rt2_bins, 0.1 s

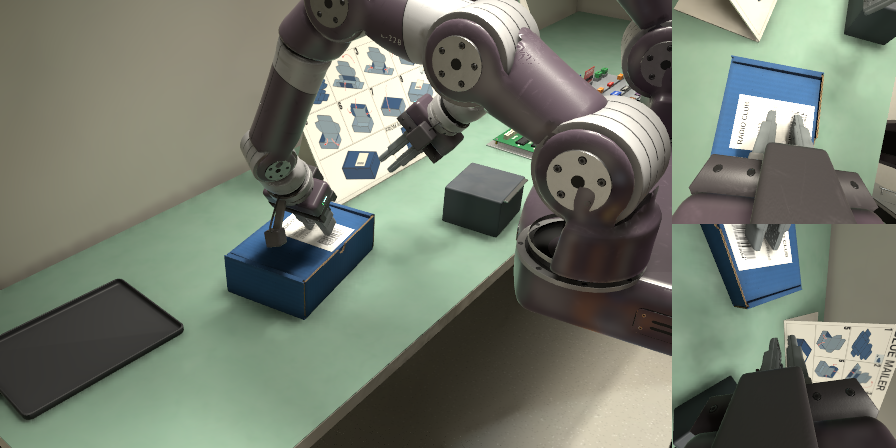R 433 -143 158, 67 0 -74, 74 0 67, 12. L 493 -4 88, 0 -59 -81, -100 1 0, 23. Base. Camera -27 853 701, 42 -74 -52, -87 -50 0

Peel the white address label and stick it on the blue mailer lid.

0 128 128 128 128 128 128 222 128 128 128 128 128 128 191 128 128 128
